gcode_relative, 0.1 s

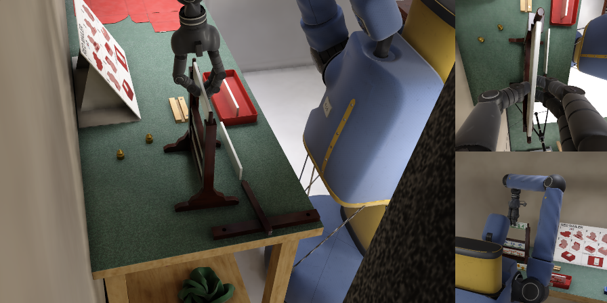R 608 114 302, -12 0 -99, -99 2 12, 2, tips 0 -11 176, 15 13 178, -15 13 178. Base. Camera 830 1099 1010, -22 -71 -67, -97 24 6

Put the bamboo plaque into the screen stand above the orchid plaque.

G91 G1 X0.0 Y-0.1 Z-7.0 A0.0 B0.0 C0.0 S0.0
